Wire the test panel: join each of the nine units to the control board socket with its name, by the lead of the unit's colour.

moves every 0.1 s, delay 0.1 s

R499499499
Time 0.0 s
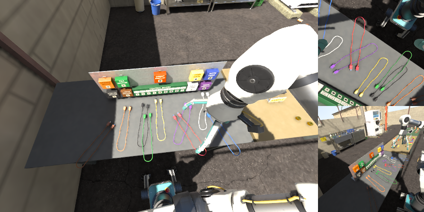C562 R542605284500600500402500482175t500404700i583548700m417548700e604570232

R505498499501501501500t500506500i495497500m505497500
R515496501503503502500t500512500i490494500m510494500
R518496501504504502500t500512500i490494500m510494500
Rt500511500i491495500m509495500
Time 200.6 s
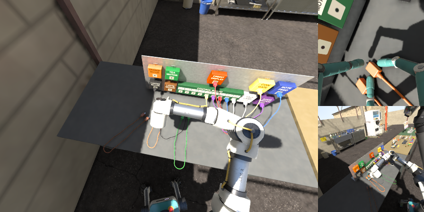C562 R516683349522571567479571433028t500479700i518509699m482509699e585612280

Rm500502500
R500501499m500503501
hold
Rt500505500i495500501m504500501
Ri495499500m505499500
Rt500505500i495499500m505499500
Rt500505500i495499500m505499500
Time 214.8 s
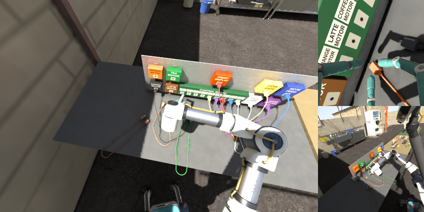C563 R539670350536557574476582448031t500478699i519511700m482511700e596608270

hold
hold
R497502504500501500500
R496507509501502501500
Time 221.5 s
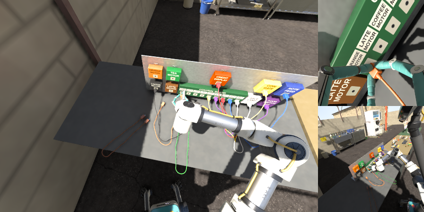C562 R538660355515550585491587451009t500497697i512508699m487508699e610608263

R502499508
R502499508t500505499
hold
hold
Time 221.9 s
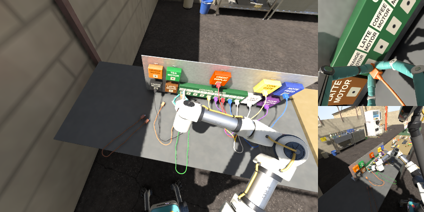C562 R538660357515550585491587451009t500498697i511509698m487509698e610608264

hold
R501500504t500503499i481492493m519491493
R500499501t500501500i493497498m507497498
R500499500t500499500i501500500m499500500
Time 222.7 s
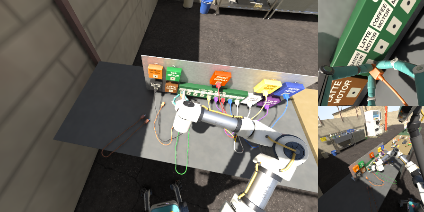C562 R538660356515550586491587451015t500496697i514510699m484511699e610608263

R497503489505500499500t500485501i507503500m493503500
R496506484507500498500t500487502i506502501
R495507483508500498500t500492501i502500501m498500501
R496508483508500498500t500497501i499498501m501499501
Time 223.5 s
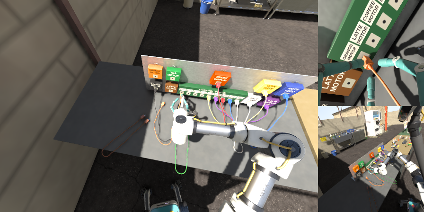C562 R536663349516538591493593463031t500479699i519511700m481512699e608609265

hold
hold
R500501499506500499500t500505500i496497500m504497500
R500503499511500498500e494506506
R500505498516500497500i496498500m504498500
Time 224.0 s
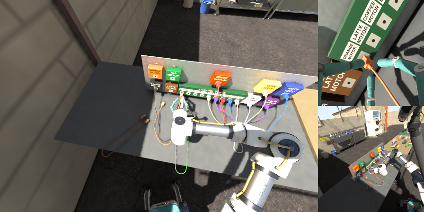C562 R536664349517533593494595468023t500482699i516509700m484509699e607610266

R499505498516500497500t500505500i495498500m504498500
R499502498512500498500i495498500m504498500
Rt500505500i496498500m504498500
Rt500505500i496497500m504498500
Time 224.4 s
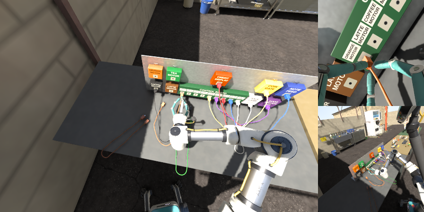C563 R537663348517518597497598482012t500488699i511506700m489507699e605611267

R500499500i496497500m504498500
Rt500505500i496497500m504497500
Rt500505500i495498500m504497500
R499497500t500499500i499500500m505497500
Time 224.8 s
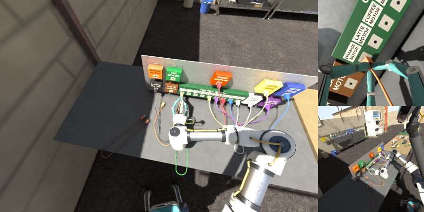C562 R537663348517518597497598482004t500492700i507504700m492505700e605611267

R499495501t500504499i495497498m505497498
R499493502t500509497i489493495m511493495
R499492502t500514495i483490492m516490492
hold
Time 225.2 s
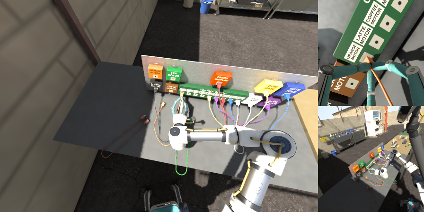C562 R537662349517518597497598482002t500493699i507504700m493505700e605610267

hold
hold
R501498504
R502498506
R503498509
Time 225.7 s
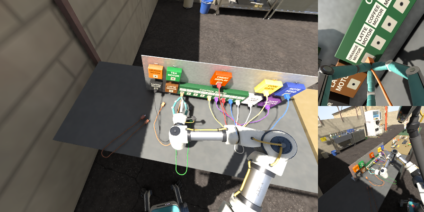C562 R537662349517518597497598482002t500494699i506504699m493505699e605610267

R503499511
R503499512e501502500
R504500514e500501500
R504500516e500502500
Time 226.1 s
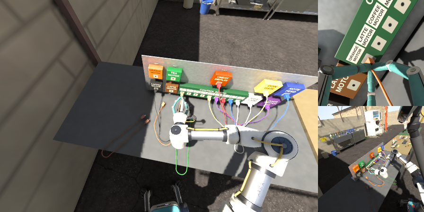C562 R538660350517518597497598482002t500495699i506505699m493505699e606609267

R505500516
hold
R504501514501501500500
hold
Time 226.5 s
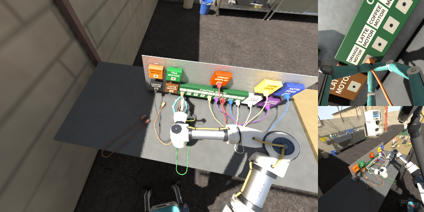C562 R538661352517518597497598482002t500495698i506505698m493505698e606610268

hold
hold
R503500509t500509497i487491495m513491495
R501499504t500499499i497497498m504497498
R500499502t500488501i508503501m493503501
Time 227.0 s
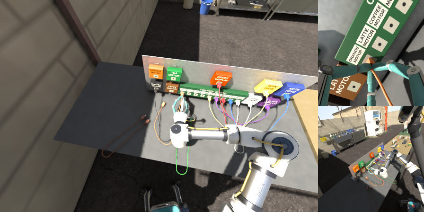C562 R538661352517517597497598483002t500494698i506505698m493505698e606610268

R499498500t500485501i512506501m489506501
R499497499t500484502i513507502m487507502
R499496498t500494501m487507503
R497489493499502500500i502501501m496502501
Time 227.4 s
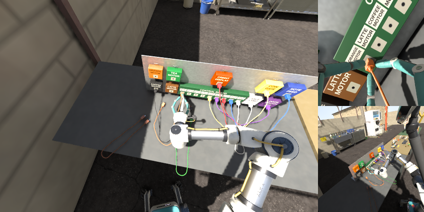C562 R538661350518518597497598483030t500478699i518510699m482510699e605610266

R494481488497503501500i499500500m501500500
R485474481494506503500t500501500m502499500e484483502
R474472474492509505500e470480507
R459479468490512506500m501499500e449480516
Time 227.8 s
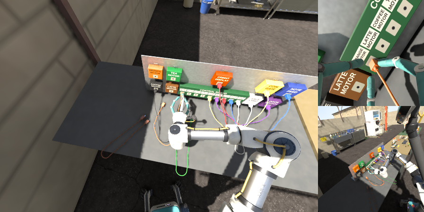C562 R535656346521522595494598479031t500478700i518511700m481511700e600605266

R447488465489513506500e435484520
R441496465488513506500e424480516
R439498466488513506500e422476508
R439497466488513506500e420469497
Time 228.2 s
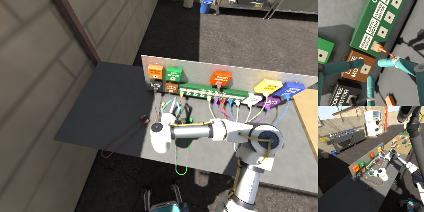C562 R519653335533535588483593468030t500479700i518511700m481511700e577598272

R439497465488514506500e421473492
R440497465488514507500e426476487
R440499466488514507500e430487488
R441499467488513507500e433492486
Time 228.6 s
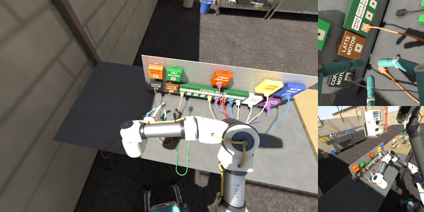C562 R501653323543549576471587460030t500479700i518511700m481511700e551588268

R442501468488513507500e438499487
R449510473489512506500e444504488
R460522479490511506500e454512494
R476531488491509505500e471519503
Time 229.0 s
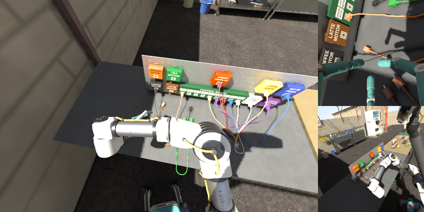C562 R483656313549562561458578454030t500479700i518511700m481511700e532589264

R490534496492508504500e485523510
R498529501494506504500
R501522501496505503500
R500512500
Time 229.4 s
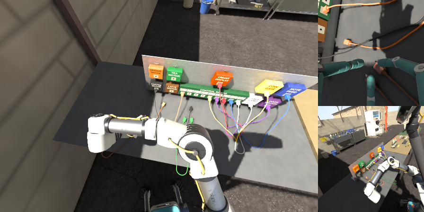C563 R479667310551570551450572451030t500479700i518511700m481511700e529594265

hold
hold
hold
hold
R502503503
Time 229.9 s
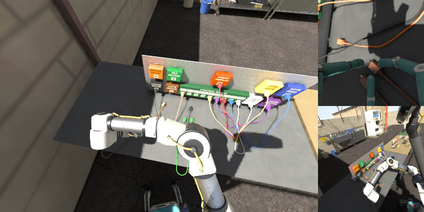C562 R479670310551571549449571451030t500479700i518511700m481511700e528595266

R503508507500499500500
R504513509
R503516508
R502514505
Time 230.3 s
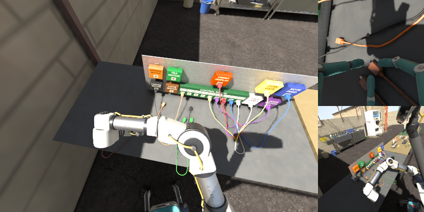C562 R480674313551571549449571451030t500479700i518511700m481510700e529597268

R501511502
R500507500
R500503499
Rm500502500
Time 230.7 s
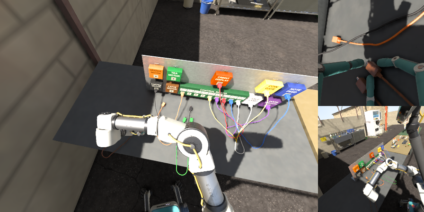C562 R481676314551571549449571451028t500479700i518509699m482508699e529599269

hold
Ri501503501
Ri501504501m500504501
Rt500506500i496500501m504500501
hold
Rt500506500m505500501
Rt500506500i495499500m505499500
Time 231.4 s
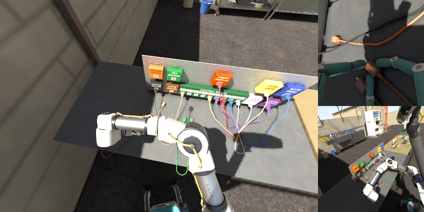C562 R481677314551571549449571451020t500484700i515506699m485506699e529599269

Rt500505500i495499500m501502500
Rt500506500i499502500
Rt500501499i498501499m503501499
Rt500507497i490496496m512495496
Rt500513495i481491493m520490493
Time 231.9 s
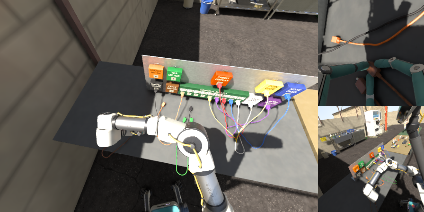C562 R481677314551571549449571451014t500490699i514506699m486506699e529599269

Rt500517493i475488490m525488490
hold
Rt500515494
Rt500513495m525490490
